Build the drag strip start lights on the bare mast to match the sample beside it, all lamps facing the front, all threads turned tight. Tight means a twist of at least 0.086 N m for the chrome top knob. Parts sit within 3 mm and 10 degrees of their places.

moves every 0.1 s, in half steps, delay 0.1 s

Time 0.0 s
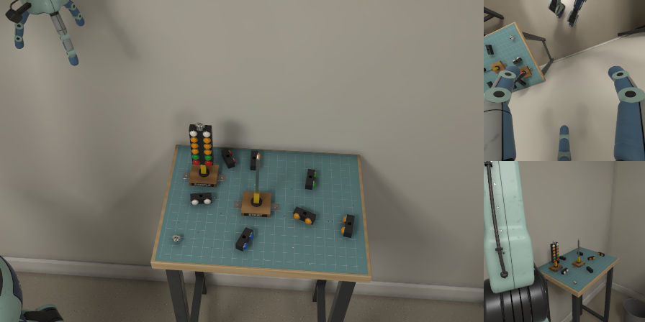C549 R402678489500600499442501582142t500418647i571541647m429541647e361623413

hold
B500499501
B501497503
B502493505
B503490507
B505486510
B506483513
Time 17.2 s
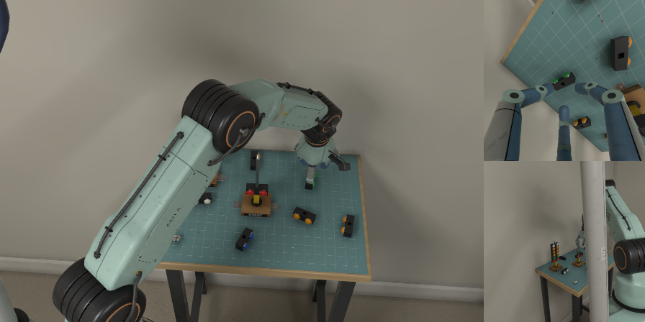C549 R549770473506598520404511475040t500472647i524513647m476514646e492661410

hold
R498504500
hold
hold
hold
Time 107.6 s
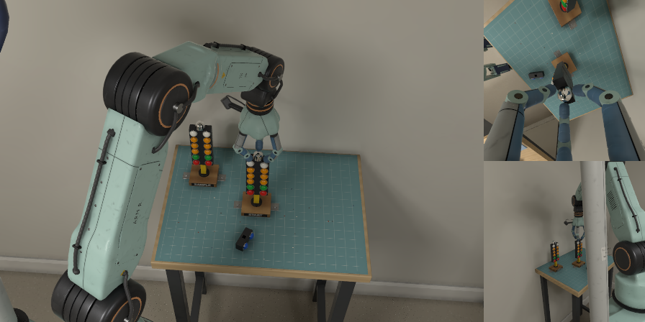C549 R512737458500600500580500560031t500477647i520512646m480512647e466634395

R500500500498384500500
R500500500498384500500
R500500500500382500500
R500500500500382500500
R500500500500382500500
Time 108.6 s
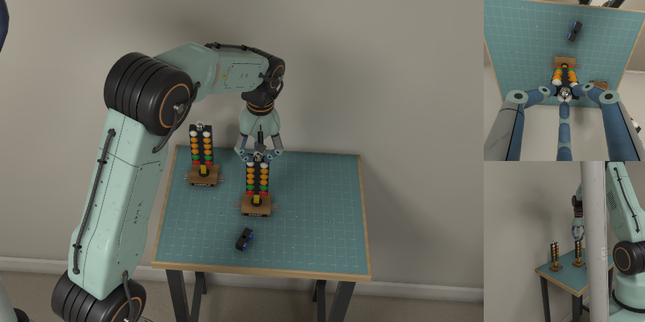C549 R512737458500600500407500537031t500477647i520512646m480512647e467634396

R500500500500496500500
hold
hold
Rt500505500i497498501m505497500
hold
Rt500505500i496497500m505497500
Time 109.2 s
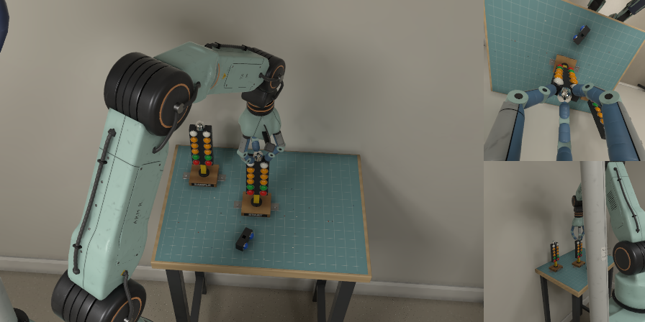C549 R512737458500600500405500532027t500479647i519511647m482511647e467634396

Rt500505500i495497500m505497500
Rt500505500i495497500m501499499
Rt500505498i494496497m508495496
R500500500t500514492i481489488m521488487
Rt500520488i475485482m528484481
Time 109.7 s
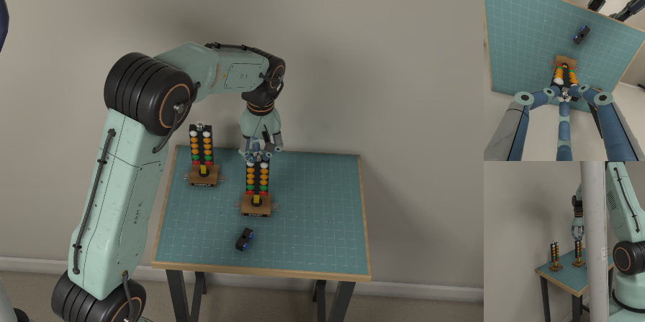C549 R512737458500600500405500532019t500484647i515509647m485509647e467634396

R500500500500506500500i476486483m527485482
R500498500500538500500t500520488i475485482m528485481
R500498500500574500500t500523487i472484479m530483478
R500498500500590500500t500519490i475488484m525484483
R500498498500592500500t500520489i471490482m523481482
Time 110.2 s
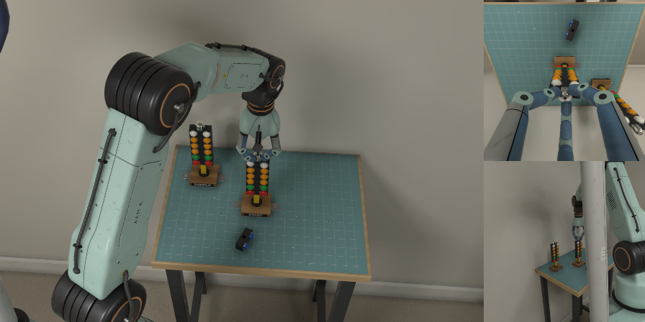C549 R512737458500600500423500564017t500484646i518504646m489512646e467634396

R498498498500594500500t500522486i466491478m522476479
R498498500500588500500t500521488i467495481m519473481
R500498500500574500500t500520489i470501484m515471483
R500496502500552500500t500522487i469503483m517466479
R505496503500530500500t501525485i468504482m519463475
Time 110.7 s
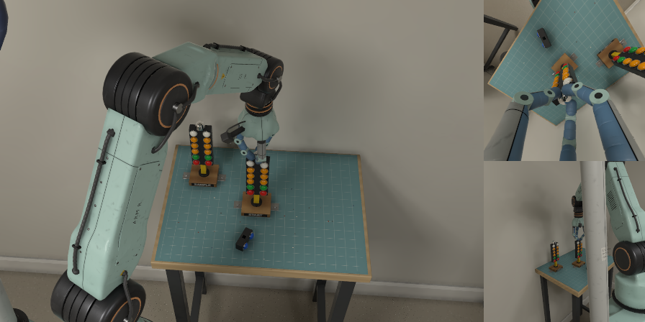C549 R511738457500600499493501600015t500485646i512496643m494518645e466634396

Rt500525484i471495479m525471474
Ri471495479
Rm522471476
R505498503502508500500i473498481m515474481
R503500508502548500500t500523486i476500486m504485494
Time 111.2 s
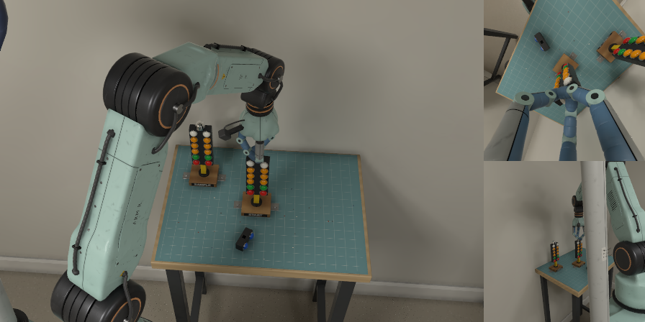C549 R512737457500600499501501600008t500488644i508491639m511506633e467634395

R501500508500590500500t500519489i480502489m501487497
R501500508500610500500t500494503i500514508m482498514
R501504508500610498500m483498513
R503506506500588498500m485498511
R506510501500558500500i495512504m488499509
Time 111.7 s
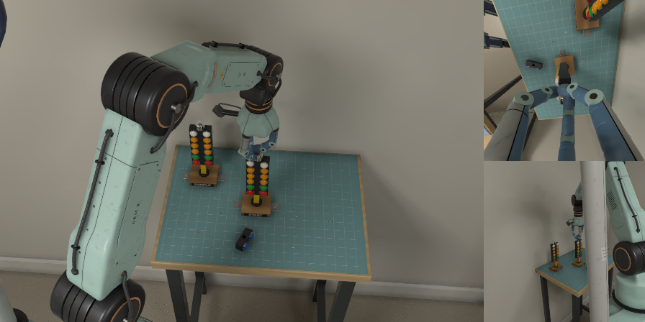C549 R511736458501600499578500563011t500482647i511491644m508503639e466634395

R508512499500530500500i493511503
R506512499t500512496i486507496m494497503
R506512499t500522489i474501485m505491493
Rt500529482i464495472m515485482
Rt500524486i468497478m513486487
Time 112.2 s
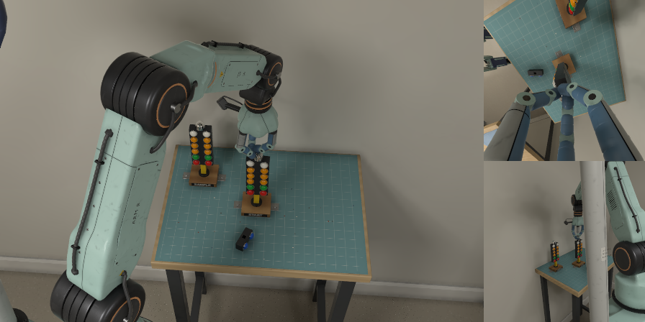C549 R511736458500600500586500551007t500488645i510491644m508502638e466634395

Rt500518490i473500485m508489492
Rt500496502i496514504m486501509
R502502502500500500500t500501500i490510500m491498505
Rt500503499
Rt500505498i487508497m494497503
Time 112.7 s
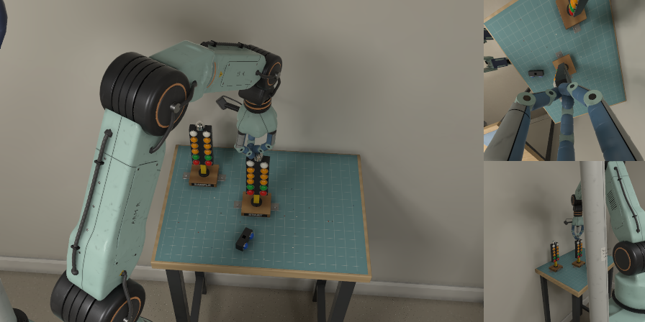C549 R510736458500600500586500551007t500488646i512492645m507502640e466634395

Ri488508497
hold
Rt500503498i490506497m495499503
Rt500498499i495509499m488503505
Rt500491501i505515502m478509507
Rt500487501i510518502m473512507
R506504497i510515501m471513508
Ri506509500m468514509
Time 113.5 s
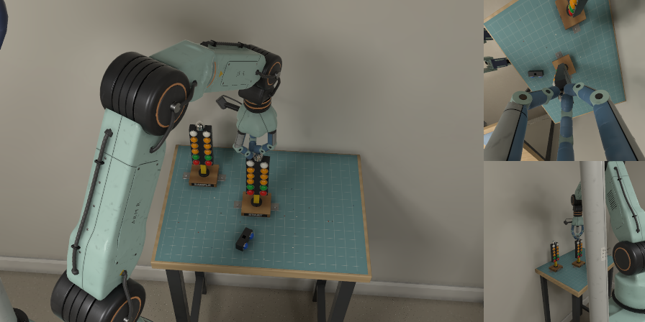C549 R510736458500600500586500551010t500480646i516503646m502503638e466634395

Rm468513510
Rm468514510
R502506500500488500500m488505504
R502502500500452500500m506498500
R502502500500420500500m512495498
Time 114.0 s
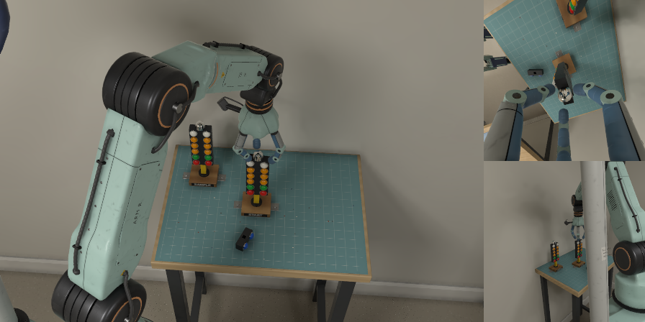C549 R511736458500600500582500558043t500475646i522512646m467518648e466634395

R502502500500408500500
R502502500498408500500
R502502500498406500500m502499500
R502502500500406500500
R504504499500408500500
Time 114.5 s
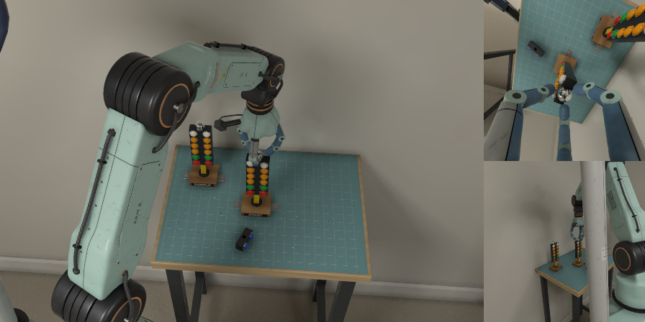C549 R512737458500600499510501600035t500475646i522512646m478513647e467634396

R504506497500406500500
R502506500500408500500
R502504500500418500500
R502502500500454500500
Ri501500501
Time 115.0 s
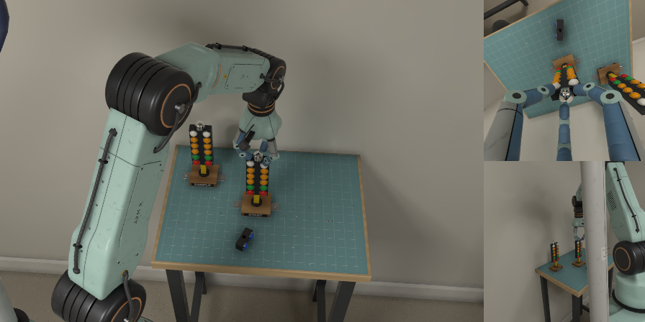C549 R512738458500600499435500576034t500475646i521513646m478513647e467634396

R500502500
hold
R498502500t500501500i500500501m502499500
R496500501t500505498i495496498m507496497
R494498501t500512495i487492494m515491493
Rt500520491i477487487m524486486
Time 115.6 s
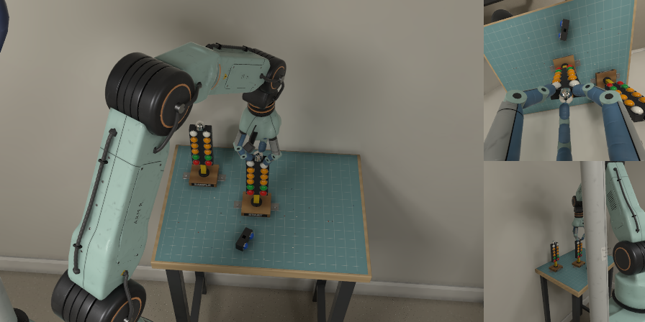C549 R512738458500600499433500574027t500478645i518510645m482510645e467634396

Rt500523487i471484479m529483479
Rt500520489
R500498500500508500500m528485479
R500500500500536500500
R500502500500560500500i475485481m528486480
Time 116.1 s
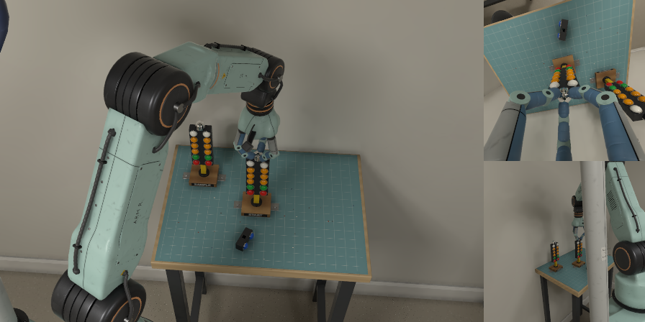C549 R512737458500600499438501578016t500484643i514508643m486508644e467634396

R500502500500570500500t500515492i478489485m522487485
R500502498500570500500t500511495i480494489m515488489
R498504498500560500500t500506497i483500493m508489494
R498504500500546500500t500502499i487505496m501490497
R498504500500524500500t500498501i493509499m496490499
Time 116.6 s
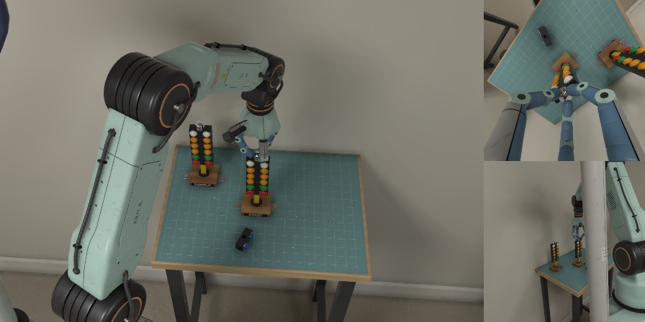C549 R512737458501600499491501600016t500485643i516502643m490513643e467634396

R500504500t500496502i497510501m495491500
hold
Rt500499501i500503501
R500504498500516500500i501500500m499497500
R500504498500558500500i501498500m499498500
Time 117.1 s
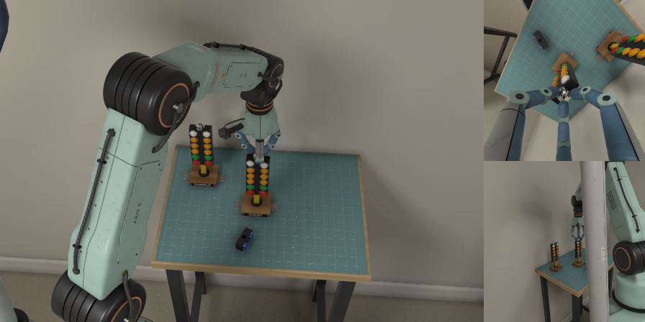C549 R512737458501600500500500600020t500481645i513512644m485507644e466634396

R500504498500598500500m500498500
R500502500500614500500t500503499i498497499m503498499
R500502500500608500500i496496499m507500499
R500500500500582500500t500504499i494496498m508498498
R500500500500552500500t500505498i492497497m508496496
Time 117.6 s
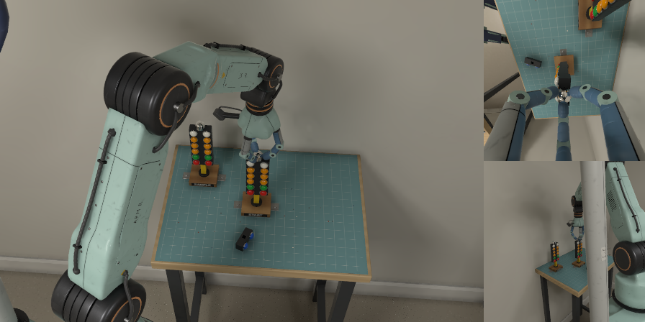C549 R512738458501600499577500564020t500482645i516508645m485509645e467634396

R500502500500524500500t500506498i490498496m508493495
Ri489499496m508491495
R500500500t500507497i487499495m508490495
Ri486499494m509489494
R500500500500514500500t500508496i485499494m510488493
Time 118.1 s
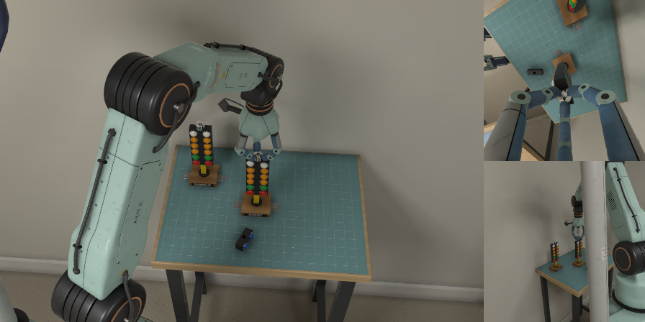C549 R512737458501600499586500551018t500483645i516507644m486509645e467634396

R500502500500558500500t500509496i484498493m511487492
R500502500502598500500t500510496i483498493m511486492
R500500500502616500500t500511495i481500492m511484491
R500502498500608500500i480503492m511480490
R500502498500584500500t500512494i480505492m511478489
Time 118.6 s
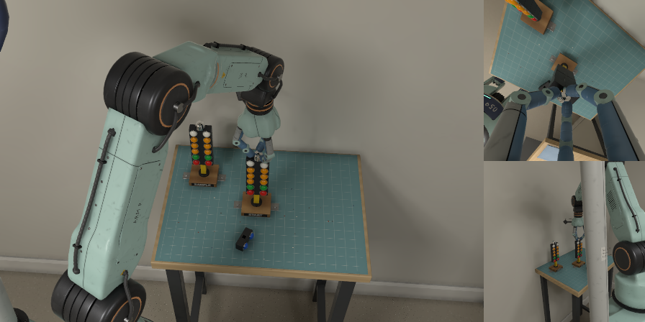C549 R512737458501600499597499475015t500484645i514504643m488511644e466634396

R500506498500554500500t500508496i486506495m506481492
R499506496500526500500t501504498i493508499m502486496
R498506498t500501500i501505502m497492500
hold
hold
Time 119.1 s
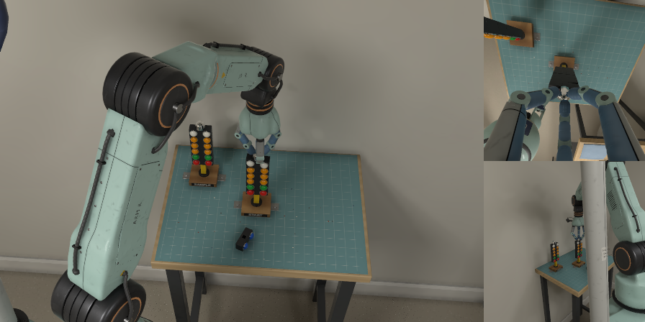C549 R512737458501600500587499451017t500482645i513510644m487508644e466634396

R498508500500548500500i498501500m499496500
R498506500500596500500i498499499
R500506502500616500500
R502506502500612500500
R500504500500588500500
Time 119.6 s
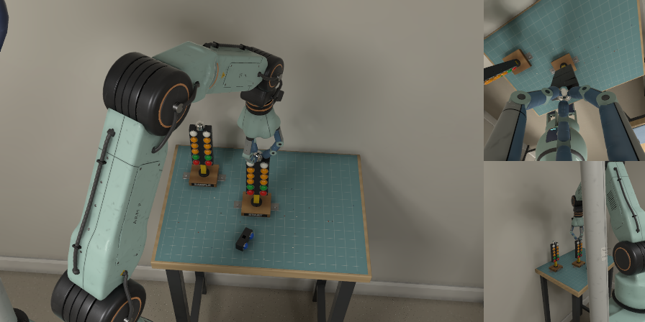C549 R512737458501600499529499404020t500482645i515510645m484507645e466634396

R500504500500560500500i495500499m503495498
R500504500500530500500t501503498i494499498m504494497
R500502500500510500500t501504498i493499497m506494496
Rt501505498i492498497m506493496
Rt501506497i491498496m507493495
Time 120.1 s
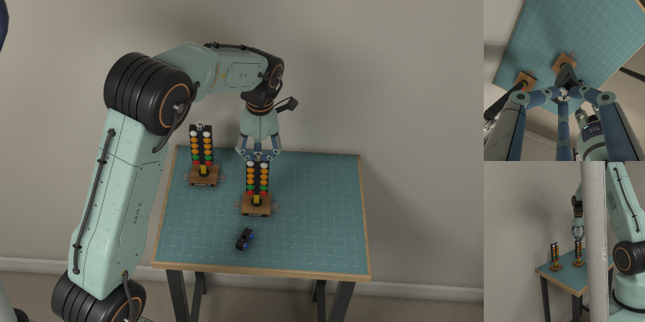C549 R511737458500600499501499400020t500482645i515509645m484507645e467634396

Rt500505498i493498497m506494497
Rt500502499i498499499m502498499
Rt500499500i501501500m499501500
Rt500498500i501501500m498501500
R500502500500494500500i501501500
R500502500500458500500
R500500500500418500500
R500498500500400500500
R500498500500400500500
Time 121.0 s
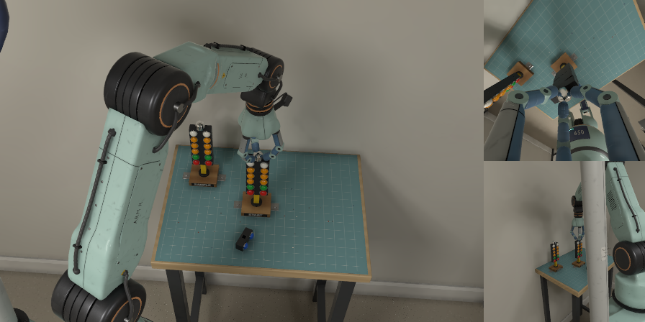C549 R512737458501600499541499409024t500480645i516510645m482508645e466634396

R500498500500398502500
R500500500498398502500t500499501i501500501m499501501
R502500500500398500500
R500502500500398500500
R500502500500398500500t500499500i501501500m499502500
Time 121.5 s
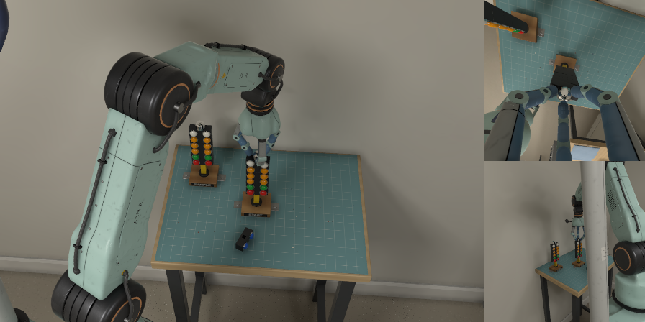C549 R512737458500600499598500481025t500479646i517511646m482509646e467634396

R500502500500406500500t500498500i502501500m499502500
R500500500500442500500i502501501m499502501
R500500500500480500500t500499501m499502501
Ri501500501
Ri501500500
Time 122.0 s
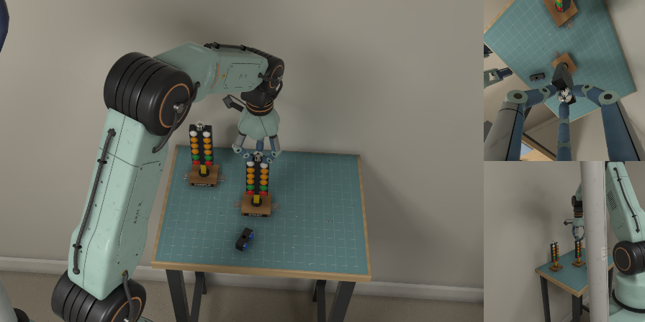C549 R512737458500600499593500536030t500477646i520512647m480511647e467634396

Rt500505500i496497500m504497500
hold
Rt500505500i496497500m505497500
Rt500505500i495497500m505498500
Rt500501499i498499499m502500499
Rt500511494i485492492m514492492
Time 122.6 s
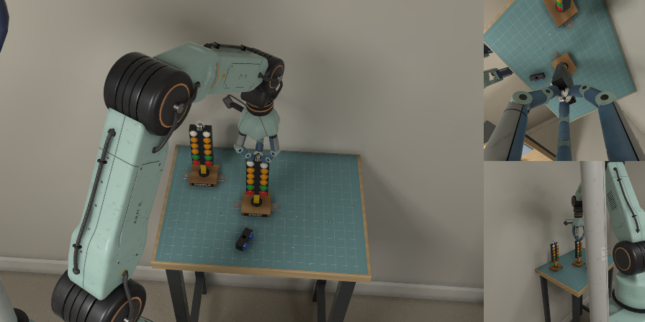C549 R512737458500600499594500535021t500482647i517509648m484509647e467634396

Rt500521487i473485481m526485481
Rt500528483i466481473m533481473
R500498500500502500500
R500498502500518500500t500526484m531482475
R500498502500538500500i468479474
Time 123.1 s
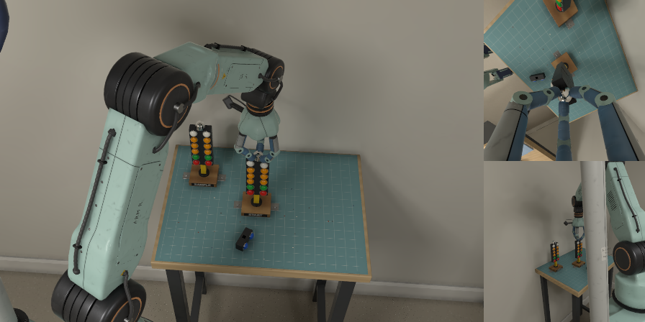C549 R512738458500600499595500530017t500484646i515509646m487507645e467634396

R500498502500546500500m531483476
R500498502500544500500
R500498502500526500500i466484474m529480476
hold
Rm527478476
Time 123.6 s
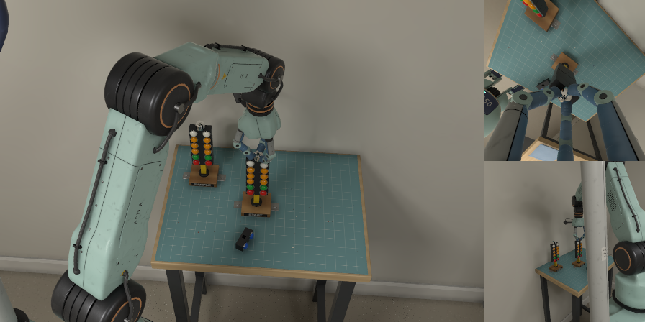C549 R512738458500600499600500502017t500484645i517505646m489510645e467634396

Ri464486473m526477476
R500498502500504500500
R500498502500516500500
R500498502500526500500i464488473m526477476
R500498502500520500500
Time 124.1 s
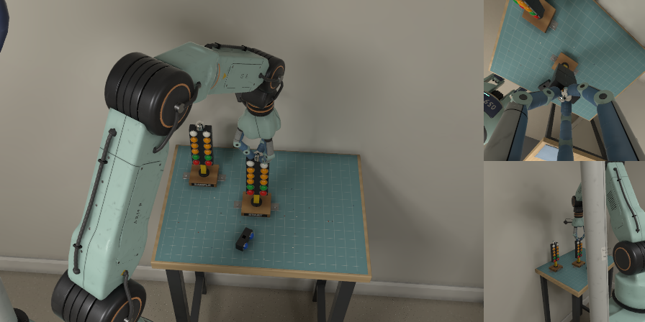C549 R512738458500600499600500491017t500484645i517504646m489511645e467634396

Ri463489473m525475476
Ri463490474m524474476
hold
Rt501520489i470489481m522480482
Rt500507497i489497496m507492496
Rt500499500i501501500m499500500
Rt500497500i502502500m497501500
Rt500496500i504503500m496502500
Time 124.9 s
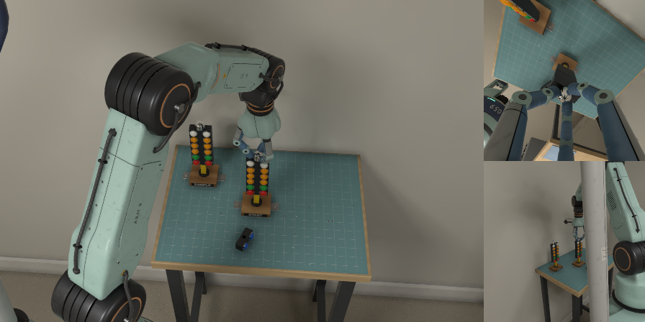C549 R512738458500600499599500488022t500481646i519505646m488513646e467634396

Rt500494500i504506500m492501500
Rt500494500i502506500m492500500
Rt500497501m494499501
R500496500t500494501i504505501m493502501
R500478500t500489501i510507501m489505501
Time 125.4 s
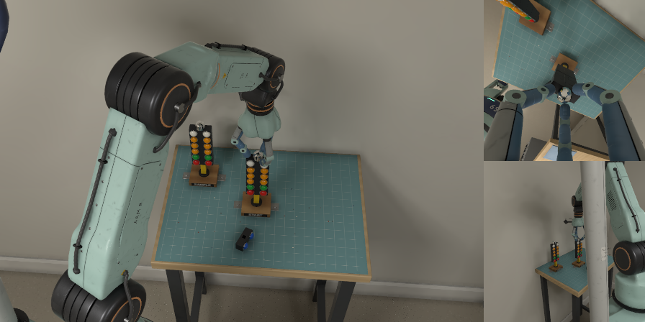C549 R512737458500600499599500488035t500474647i522512646m479513646e467634396

R500456500t500490500
R500430500i506504500
R500414500
R500426500
R500446500
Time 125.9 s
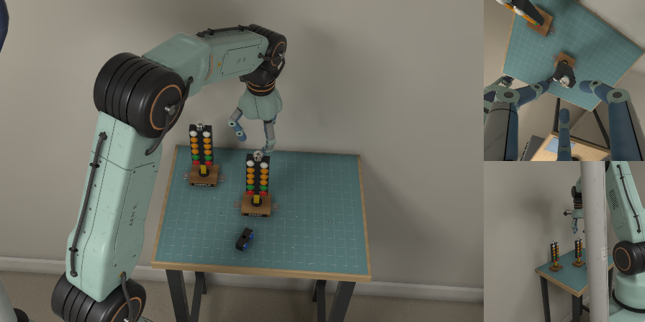C549 R512720458500600499599500488056t500464647i531518647m469518647e463631391

R500472500
hold
hold
hold
hold
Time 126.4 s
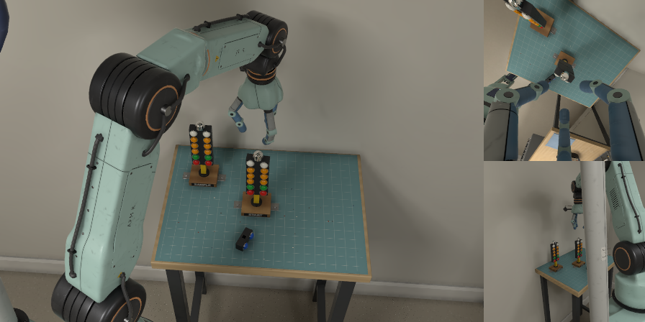C549 R512716458500600499599500488056t500464647i531518647m469518647e463630391

hold
hold
hold
hold
hold
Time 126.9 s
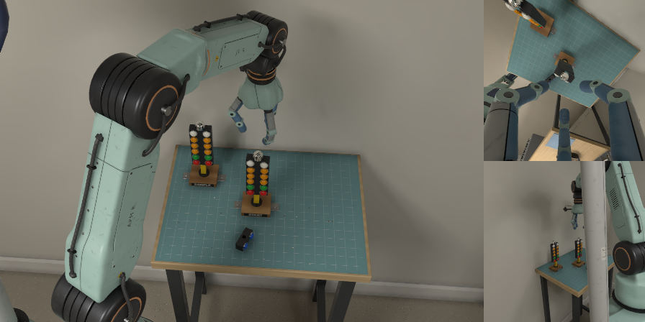C549 R512716458500600499599500488056t500464647i531518647m469518647e463630391

done
